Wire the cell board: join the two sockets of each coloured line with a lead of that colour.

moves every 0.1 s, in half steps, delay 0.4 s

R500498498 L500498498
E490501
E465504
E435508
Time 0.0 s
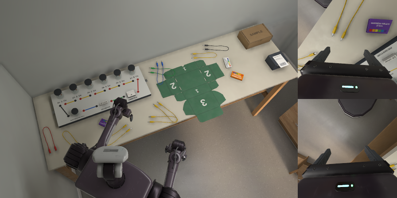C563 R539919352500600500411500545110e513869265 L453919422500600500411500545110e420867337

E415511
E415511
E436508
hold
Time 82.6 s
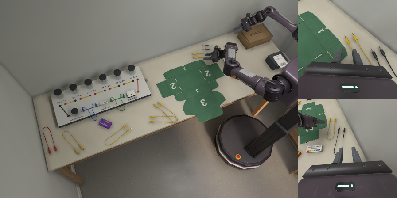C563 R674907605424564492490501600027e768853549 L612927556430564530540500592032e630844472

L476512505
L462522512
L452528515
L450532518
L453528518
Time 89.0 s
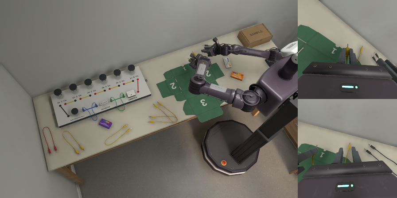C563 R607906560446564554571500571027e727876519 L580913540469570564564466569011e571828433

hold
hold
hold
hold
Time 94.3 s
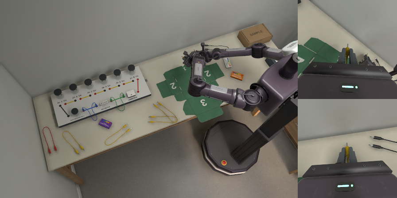C563 R595927572477565573596501529011e691861519 L565902537469570564563465569011e567823426

R546470474458560574500 L535498548523436438500e517534545
R546468471457560572500 L534498545523436438500e520536544
R544468470455562569500 L535498543522436437500e522538544
R542468469453564565500 L535498543522436437500e527540545
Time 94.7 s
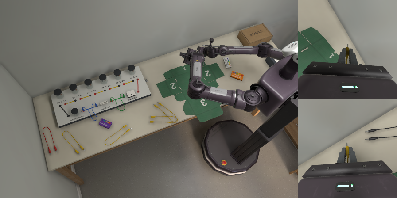C563 R600915568472568568592539499011e704865523 L564897539472572563526442577011e566824423

R542468469451564563500 L534498545520434435500e530540544
R542470469449564562500 L534498545519434437500e535538548
R544470470447564558500 L534498545518434439500
R543468472445566554500 L534498545516434437500
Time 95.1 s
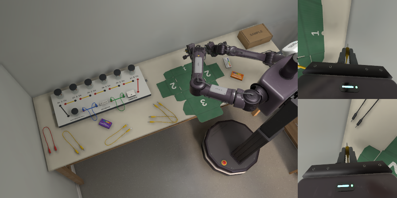C563 R611907561462573557538569438011e720882510 L573896551477574563450435558011e572834434

R540470472443566550500 L532498544516434437500
R533474475448558544500 L527498537513442445500
R524482481462542532500 L519500524510456460500
R514488488477526518500 L511498513506474475500
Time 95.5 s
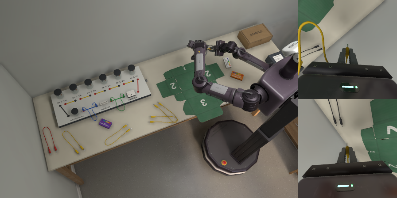C563 R621900555455575548472539412011e721892490 L580896562482576562406467512011e580842443

L505496504503490490500
R500498497499502502500 L503496500501498498500
hold
R501498498
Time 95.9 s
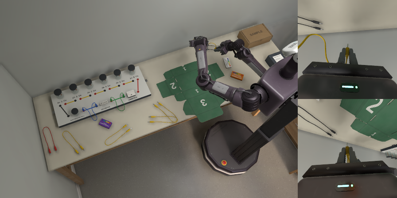C563 R627897551450577540438501422011e716894476 L584897568485577562403499477011e586847449

hold
hold
hold
hold
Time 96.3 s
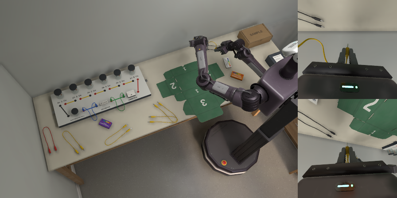C563 R627897551450577540437500422011e716894476 L584896569485577563403500476011e586847449

R500498497
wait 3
B501503501
B504510503
B507517505
B510524507
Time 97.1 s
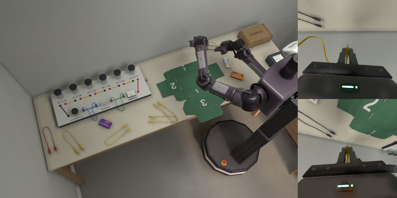C563 R626896551450577540437500422011e716894476 L584896569485577562403500477011e586847449

B513531509
L496500495 B515538511
B517543513
B519548514
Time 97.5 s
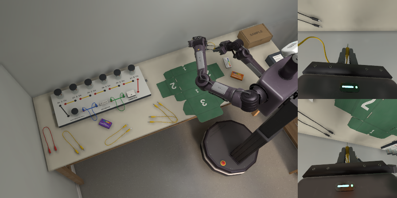C563 R622896550449576540438500422011e711894475 L580896567484577562403499476011e582847447

B521552515
B522556517
B524560518
B525562518
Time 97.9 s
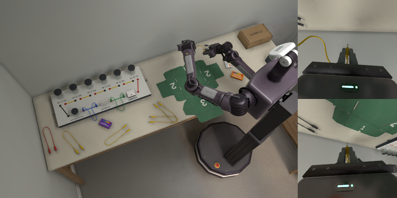C563 R597896541448577538441500419011e686894470 L554896557482577562404500472011e558847436

B525563518
B525564519
B525564519
B525563519
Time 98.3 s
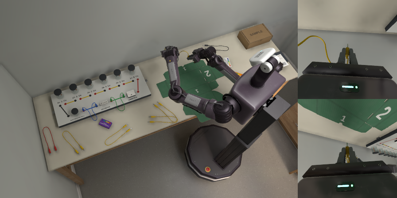C563 R564896529446577535445500416011e656894462 L520896542479577561406500467011e530847421

B524562518
B523559517
B522555516
B520551515
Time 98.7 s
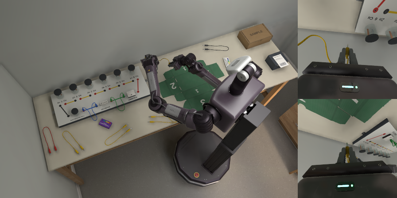C563 R528896512444577532450500413011e624894452 L483896523475577559408500461011e501847403

B518546514
B516540512
B514535510
B512529508
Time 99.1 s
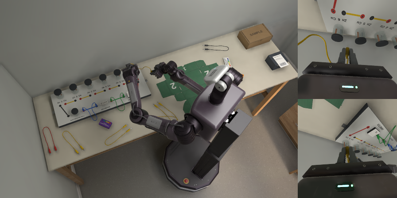C563 R496896496443577529455500411011e596894441 L451897504472577558410500457011e476847386

B509522507
B506515505
R506498501 B503508502
hold
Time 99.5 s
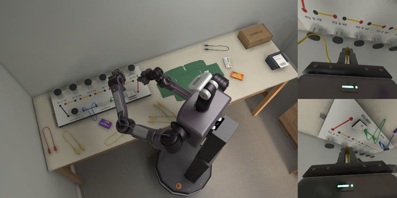C563 R475896484442577527458500409011e579894433 L430897491470577557411500454011e460847374

hold
hold
hold
hold
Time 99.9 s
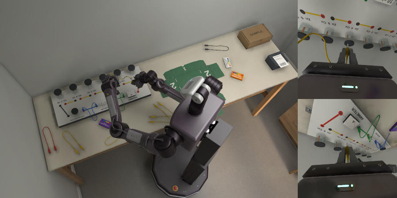C563 R468896479442577526459500409011e574894431 L423897486470577557412500452011e456847371

hold
hold
hold
hold
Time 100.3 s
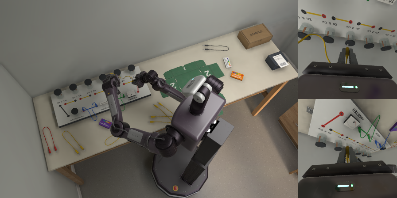C563 R469896480441577526459500409011e575894431 L424896486469577556412500452011e456847371

hold
L502502499
L502510499
L502528499
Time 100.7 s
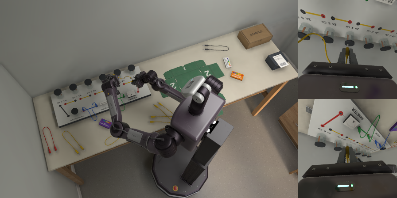C563 R469896480441577526459500409011e574894431 L424896486469577557412500452011e456847371

L499544498
L499558498
L499566498
L499568498
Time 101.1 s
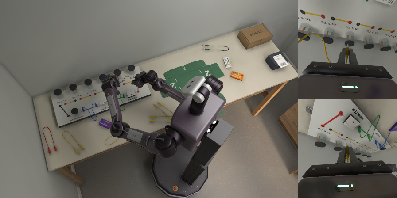C563 R469896480441577526459500409011e574894431 L424898486469577556412500452011e457848371

L497562500
L500546500
L502530499
L503514497
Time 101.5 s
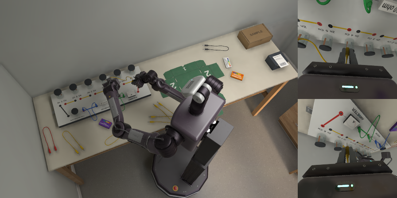C563 R469896480441577526459500409011e574894431 L423912487470577556412500452011e460853372

hold
L500498497500498500500
hold
hold
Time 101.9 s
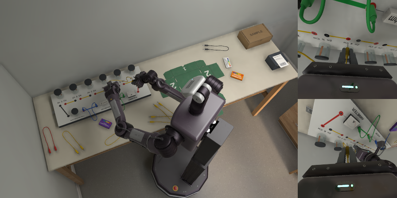C563 R469896480441577526459500409011e574894431 L422922487470577557412500452011e462855374

hold
hold
L503496497
L502496496
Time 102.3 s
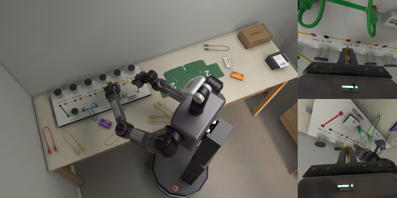C563 R469896480441577526459500409011e574894431 L422922487469577556412500452011e462856374

L502496496
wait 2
L503500497
L502504499
L502510499
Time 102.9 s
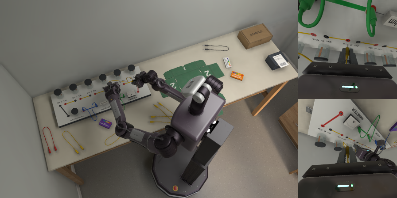C563 R469896480441577526459500409011e574894431 L422922487469577556412500452011e462856374

L502514499
L503516497
L503514497
L503510497
L502506496
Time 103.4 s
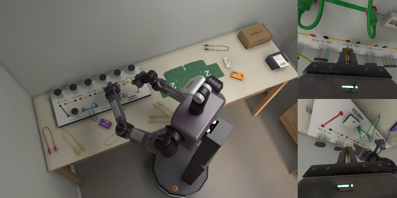C563 R469896480441577526459500409011e574894431 L422924487469577556412500452011e463856374

hold
hold
L502508496
L502514496
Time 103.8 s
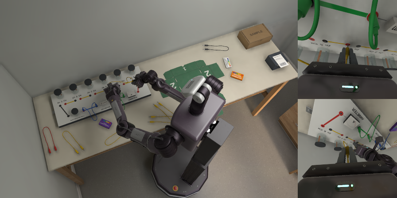C563 R469896480441577526459500409011e574894431 L422927487469576557412500452011e464857375

L502526496
L503536497
L503532497
L502536496
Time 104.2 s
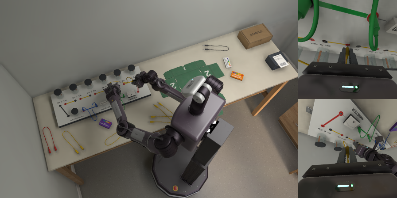C563 R469896480441577526459500409011e574894431 L422927487469576557412500452011e464857375

L502536496
L502526496
L502520496
L502512496e502492509
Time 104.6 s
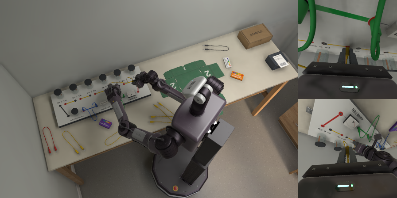C563 R469896479441576526459500409011e574894431 L422930487468575558413500452011e466858377

L502502496e498488507
L503494497
L503494497
hold
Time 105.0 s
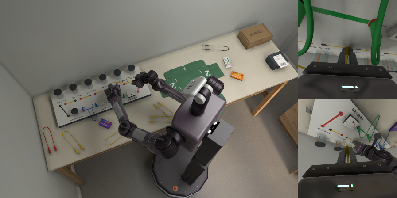C563 R469896480441577526459500409011e574894431 L422930487468575558412500452011e465858376

hold
hold
L503496497
L503498497500500500510
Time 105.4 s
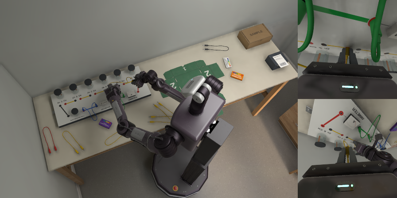C563 R469897480441577526459500409011e574894431 L422930487469577556412500452011e464857376

L503498497500500500509
hold
hold
hold
hold
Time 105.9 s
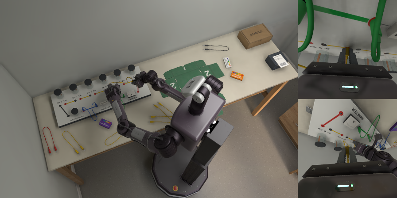C563 R469896480441577526459500409011e575894431 L422930487469577556412500452011e465857376

L503496495
L504488492
L507472487
R499498498 L514444476
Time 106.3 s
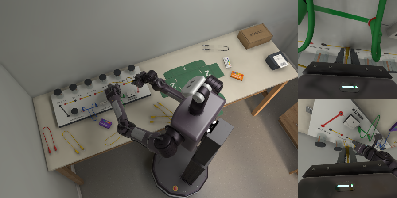C563 R469896480441577526459500409011e574894431 L422930487469577556412500452020e465857376

R494500499500504500500 L518420465
R472504510499516498500 L508420452
R446512526499530498500 L492434439e469484443
R419520540499542498500 L473452422e469484430
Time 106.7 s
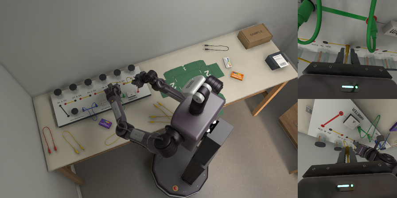C563 R469896480441577526459500409011e574894431 L423926485469577556412500452020e463857373

R404526547500546500500 L458462410e473486422
R409530543501546502500 L459472415e481488428
R425536532501540502500 L470476431e489488448
R458548518503526503500 L489484460
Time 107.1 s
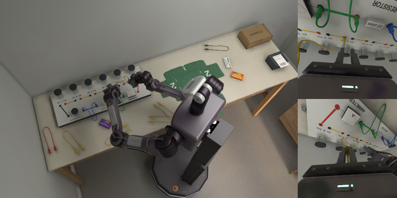C563 R457900485449578537441500419011e565889446 L422909471469576556412500452020e454854355

R487558506501512502500 L500492487
R500564500
R503560497
R503542497
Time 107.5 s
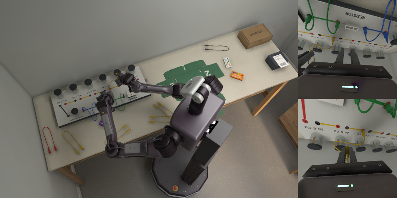C563 R440908493462577552420500440011e547878449 L415904456469577557412500452020e451852342

R503522497 L500498497
R503508497
hold
hold
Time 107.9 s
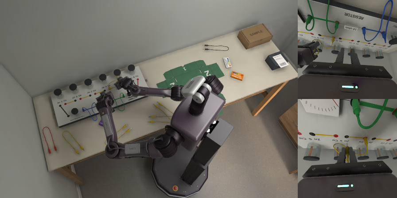C563 R440921494463577552419500441011e547879446 L415904457469577556412500452020e451852342

hold
hold
hold
R506498501 L504498502
hold
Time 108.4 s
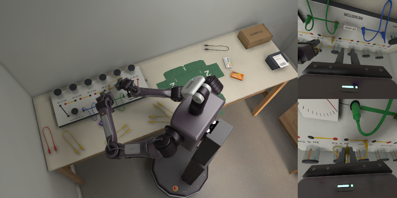C563 R440922494463577552419500441011e547880445 L415904456469577556412500452020e451852342

L504498502
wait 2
R503500503
R503502503
R503508500
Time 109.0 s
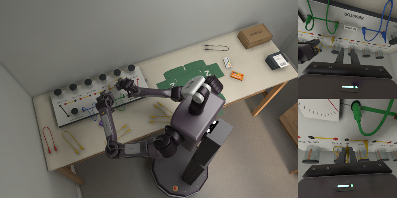C563 R440922494463577552419500441011e547880445 L415904457469577556412500452020e451852342

R503514500
R503516500
R503514500
R504510499
R506506501
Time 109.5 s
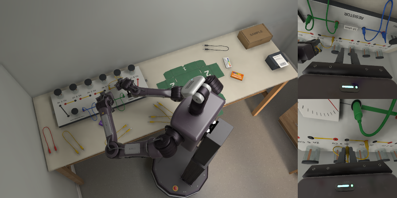C563 R440923494463577552419500441011e547880445 L415904457469577556412500452020e451852342

hold
R504502502500500500500
hold
hold
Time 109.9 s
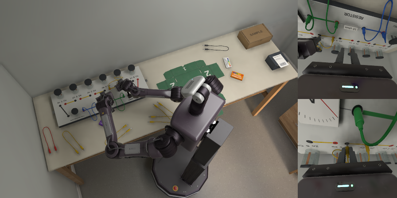C563 R440927494462577552419500441011e547880444 L415904457469577556412500452020e451852342

R504506502
R504514502
R504526502
R504534502
R504532502
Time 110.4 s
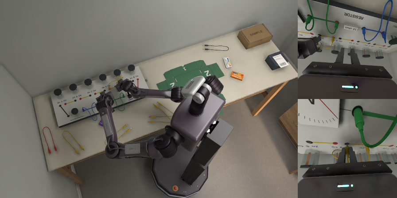C563 R440927494462576552419500441011e547880444 L415904457469577556412500452020e451852343

R504536502
hold
hold
R504520502
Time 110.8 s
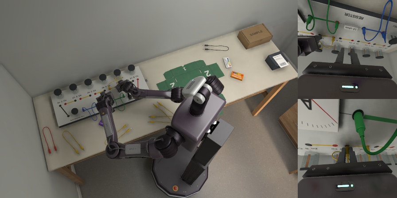C563 R440930494461575553419500441011e546879443 L416903456469577556412500452020e451852343

R504510502
R504502502
R504494502
hold
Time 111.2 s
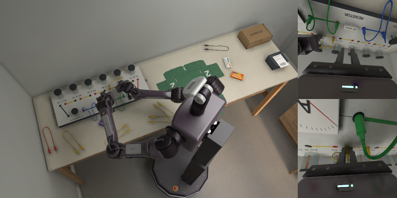C563 R440930494461575554419500441011e546879443 L415904457469577556412500452020e451852343

hold
R503494500
hold
hold
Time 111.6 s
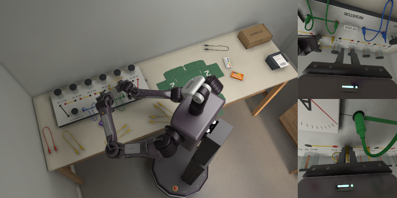C563 R440930494462577552419500441011e546880444 L415904457469577556412500452020e451852343

hold
R503496500500500500510
R503498500500500500509
hold
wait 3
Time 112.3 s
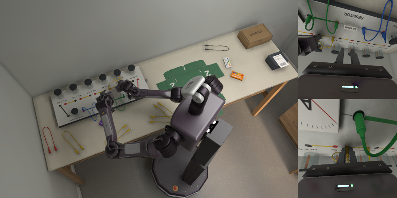C563 R440930494462577552419500441011e546880444 L415904457469577556412500452020e451852342

R506498498 L504498499500502503500
R509488495 L509498498496510508500
R511472491 L513500497493524516507
R517442483 L525498496486548534500
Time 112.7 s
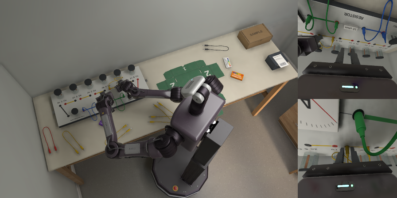C563 R439930494462577552419500441020e546880444 L415904457469577556412500452020e451852342

R525422474 L538500490481568549500
R530428470 L544500488477578557500
R530444473499498498500 L546500486477580560500
R532466479500488490500 L545500489478580562500e489468480
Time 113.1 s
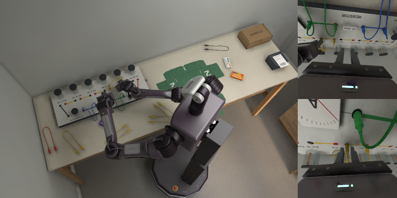C563 R441923492462577552419500441020e549881445 L418904456470576558405484471020e450850340

R537482483501474479507 L545502489478580564500
R540490483498458468500 L545502489479580566500
R539488481497444461500 L547502488480578565500
R539488481496438460500 L547502488480576568500
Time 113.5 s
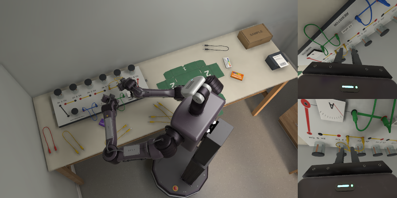C563 R446911486462577551421501439020e552882448 L426904453472573562419448525027e448846335

R539488481494436464500 L547500488480576568500
R539490481492434468500 L544500488481576569500
R536490484490432469500 L545502489483576571500e496478495
R527492486489430473500 L547502488483574571500e496476498
